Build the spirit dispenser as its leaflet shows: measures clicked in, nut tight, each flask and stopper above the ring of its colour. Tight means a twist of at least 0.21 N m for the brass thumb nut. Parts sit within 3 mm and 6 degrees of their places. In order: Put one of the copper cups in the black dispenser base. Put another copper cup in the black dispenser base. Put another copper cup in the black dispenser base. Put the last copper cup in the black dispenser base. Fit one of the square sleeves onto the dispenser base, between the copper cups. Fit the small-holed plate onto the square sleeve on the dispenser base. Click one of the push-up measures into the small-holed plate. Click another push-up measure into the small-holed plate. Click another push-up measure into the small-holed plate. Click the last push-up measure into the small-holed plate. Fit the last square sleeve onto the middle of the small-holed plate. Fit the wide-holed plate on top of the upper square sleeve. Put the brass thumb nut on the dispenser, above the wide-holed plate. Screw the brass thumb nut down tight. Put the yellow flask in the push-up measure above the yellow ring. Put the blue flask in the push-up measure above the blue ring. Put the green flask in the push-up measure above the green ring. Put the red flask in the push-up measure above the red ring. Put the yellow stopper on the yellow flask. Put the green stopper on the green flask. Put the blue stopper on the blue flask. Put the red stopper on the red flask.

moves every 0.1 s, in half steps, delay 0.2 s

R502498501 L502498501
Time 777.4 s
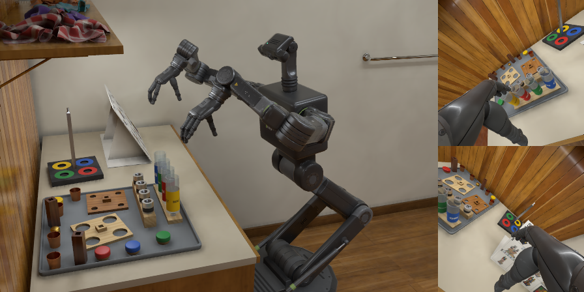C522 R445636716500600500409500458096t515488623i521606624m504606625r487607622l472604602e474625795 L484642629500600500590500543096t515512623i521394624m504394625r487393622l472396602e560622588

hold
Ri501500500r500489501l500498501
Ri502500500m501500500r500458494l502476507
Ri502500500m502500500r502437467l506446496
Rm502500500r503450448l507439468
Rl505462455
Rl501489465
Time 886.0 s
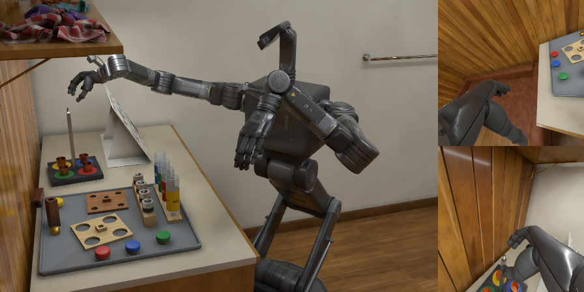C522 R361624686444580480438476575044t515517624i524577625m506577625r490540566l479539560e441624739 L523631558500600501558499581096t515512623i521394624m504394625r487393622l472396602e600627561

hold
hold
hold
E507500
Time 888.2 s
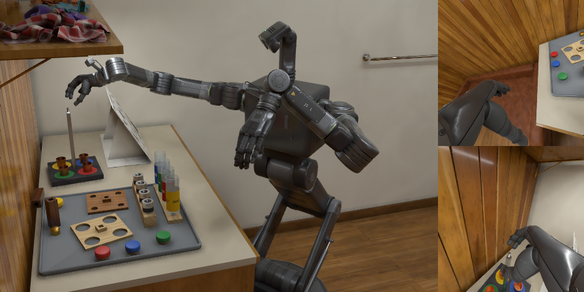C522 R359628681445581479437475573044t515517624i524577625m506577625r490540566l479539560e440624736 L523631558500600500558500581096t515512623i521394624m504394625r487393622l472396602e600627561

R470578424505474505500
R471582430507470505500
R472588436507466507500
R473592443507464507500e496520485
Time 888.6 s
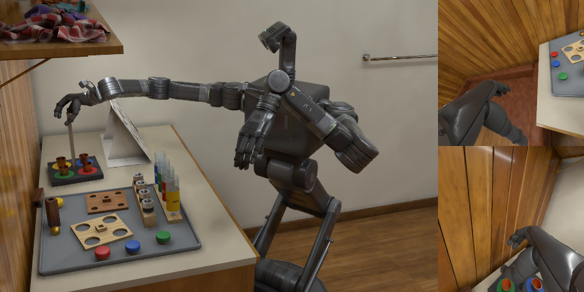C522 R352645662447580473425470559044t515517624i524577625m506577625r490540566l479539560e437629728 L523631558500600500558499581096t515512623i521394624m504394625r487393622l472396602e600627561

R473598447507462509500e498520487
R472598451507462509500
R474600453507462509500
R473600455505462509500
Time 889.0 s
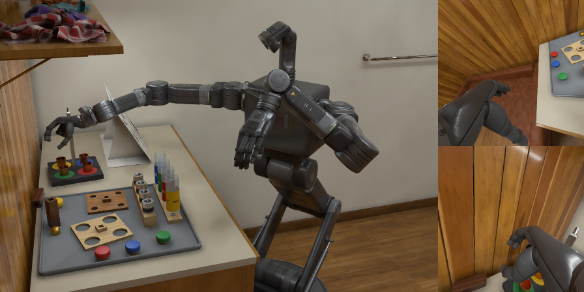C522 R346665651451579464415463537044t515517624i524577625m506577625r490540566l479539560e436633724 L523631558500600500558500581096t515512623i521394624m504394625r487393622l472396602e600627561

R473598455504464511500
R473594455502468511500
R477588456503472509500
R485570469501480506500
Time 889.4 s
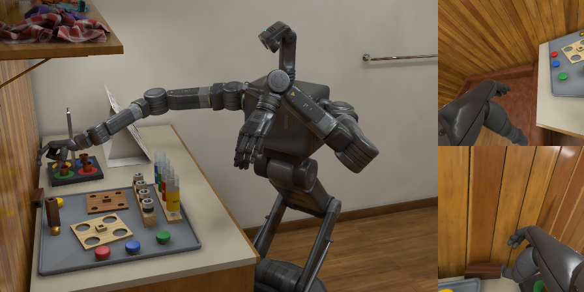C522 R341683642455578457411458516044t515517624i524577625m506577625r490540566l479539560e436639719 L523631558500600500558500581096t515512623i521394624m504394625r487393622l472396602e600627561

R493548483501486504500
R497522495
R500506500
R502500500
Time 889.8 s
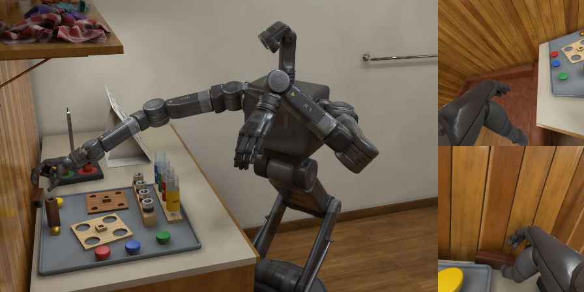C522 R338697636459577452411455504044t515517624i524577625m506577625r490540566l479539560e437649707 L523631558500600500558499581096t515512623i521394624m504394625r487393622l472396602e600627561

hold
hold
hold
hold
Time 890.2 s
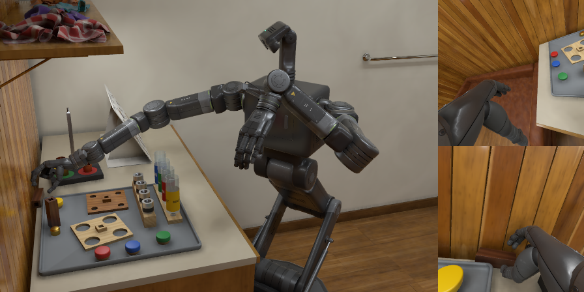C522 R337698636459577452411455504044t515517624i524577625m506577625r490540566l479539560e437649707 L523631558500600500558499581096t515512623i521394624m504394625r487393622l472396602e600627561

R502500500
R500504500
R500508498
R500508498
R502508498
R502506500
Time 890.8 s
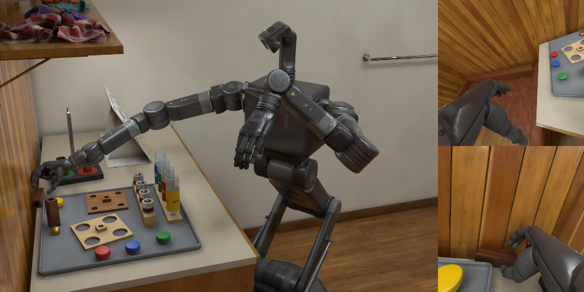C522 R337699636459577452411455504044t515517624i524577625m506577625r490540566l479539560e437650706 L523631558500600500558500581096t515512623i521394624m504394625r487393622l472396602e600627561

R502504502
hold
Rm500501500
hold
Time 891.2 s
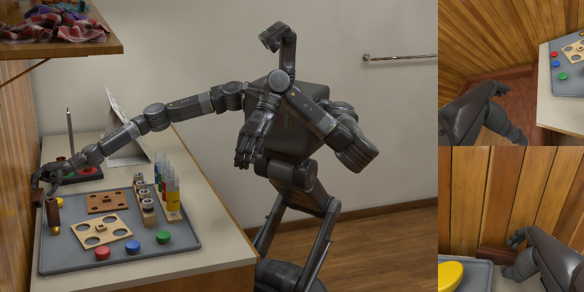C522 R337701636459577452411455504044t515517624i524577625m506576625r490540566l479539560e438651704 L523631558500600500558499581096t515512623i521394624m504394625r487393622l472396602e600627561

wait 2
R502498500m501502501
R506498503e498494502
R511498508500502500500
R516498513500504500500
R519498518502506500500m499500500
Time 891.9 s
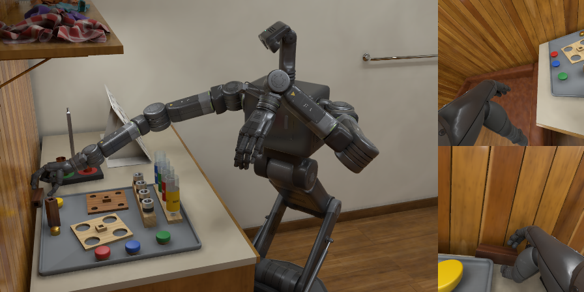C522 R337701636458577452411455504045t515517624i524577625m507578626r490540566l479539560e438651704 L523631558500600500558499581096t515512623i521394624m504394625r487393622l472396602e600627561

R523498518500508500500m499499499
R523496518500510500500m499498499
R523498518500510500500
R524498516500510500500m500495499
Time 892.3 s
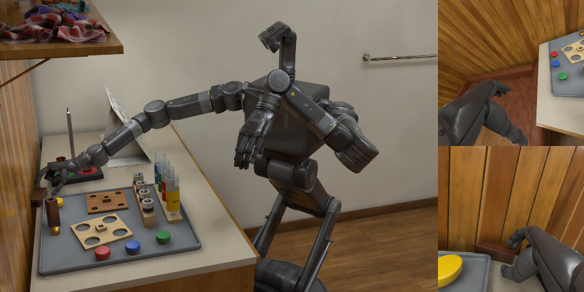C522 R341701639456577454411454508046t515517624i524577625m506580626r490540566l479539560e437650710 L523631558500600500558499581096t515512623i521394624m504394625r487393622l472396602e600627561

R522496516500510500500m500496499
R520496514500510500500m500499500
R518496515500508500500
R518496513500508500500m500501501
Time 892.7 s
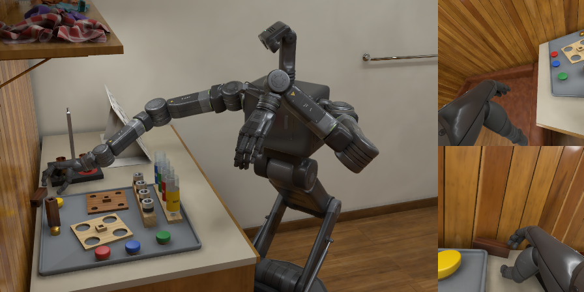C522 R344701643453577457412454515044t515517624i524577625m506576625r490540566l479539560e437650716 L523631558500600500558499581096t515512623i521394624m504394625r487393622l472396602e600627561

R514496511500508500500
R513496508500506500500
R507494505500504500500
R506490503
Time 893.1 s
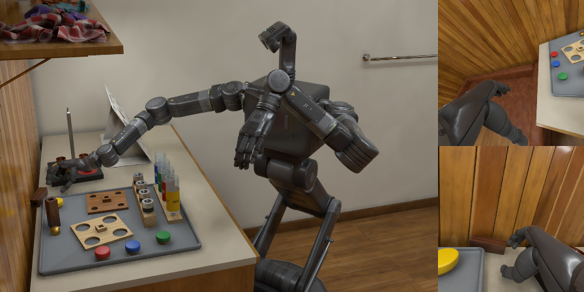C522 R347701645450577460413454520045t515517624i524577625m506577626r490540566l479539560e438649719 L523631558500600500558499581096t515512623i521394624m504394625r487393622l472396602e600627561

R504490501
R502492500
hold
hold
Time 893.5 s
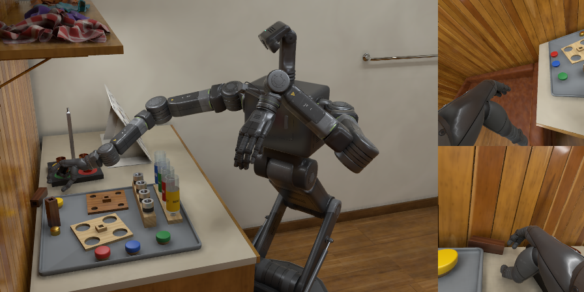C522 R348700646450577461413454521045t515517624i524577625m506577626r490540566l479539560e438649720 L523631558500600500558499581096t515512623i521394624m504394625r487393622l472396602e600627561

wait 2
R498490498505496497500t500503500i500497500m500497500
R493484495510492491500i500499500m500498499r500500499
R482482489514490490500t500508499i500496500m500496499r500500498l500500498
R474486483514490488500t500501500i500499500m500499500r500500499l500499500
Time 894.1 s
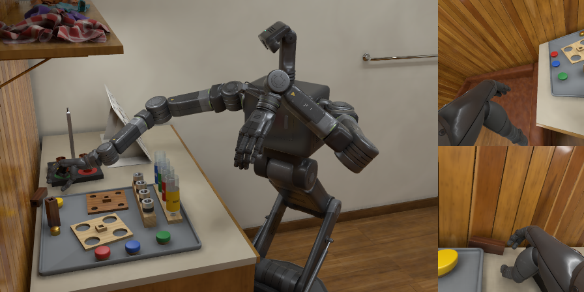C522 R347700646452579461412455518042t515518624i524576625m506575626r490540566l479539560e438648719 L523631558500600500558499581096t515512623i521394624m504394625r487393622l472396602e600627561

R469488479514490488500t500505500i500497500m500497500l500500499
R467490480514490488500t500497500i500500501m500501500r500500501l500500501
R469494480514490490500t500498500i500501500m500501500
R472496483514490490500i500501500
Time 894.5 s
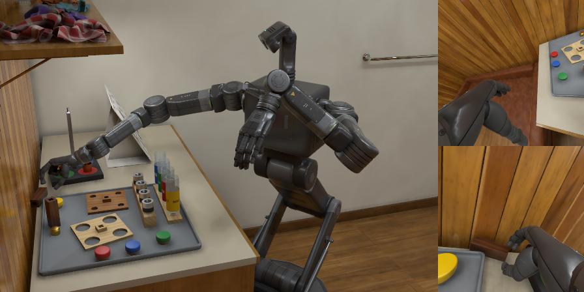C522 R342698642461586466408462508035t515523624i524573625m506573625r490540565l479539559e436646713 L523631558500600500558500581096t515512623i521394624m504394625r487393622l472396602e600627561

R482496487514490492500
R491494492511492494500
hold
R502498502
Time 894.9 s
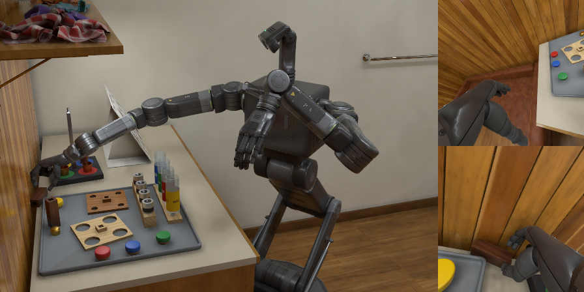C522 R337698639470591472405468498038t515520624i524574625m506574625r490540566l478539560e436644701 L523631558500600500558499581096t515512623i521394624m504394625r487393622l472396602e600627561

hold
hold
hold
hold
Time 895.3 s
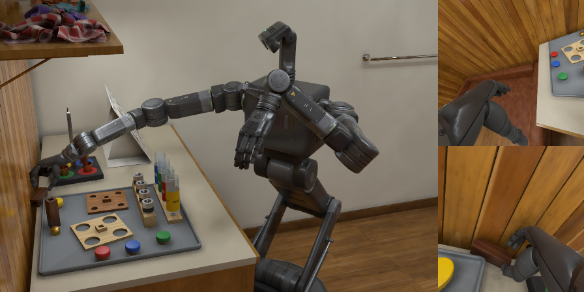C522 R336698639470592473405469497038t515520624i524574625m506574625r490540566l478539560e436644698 L523631558500600500558500581096t515512623i521394624m504394625r487393622l472396602e600627561

hold
R502504498
R500510498
R500514498
R500516500m501501501
R502520500
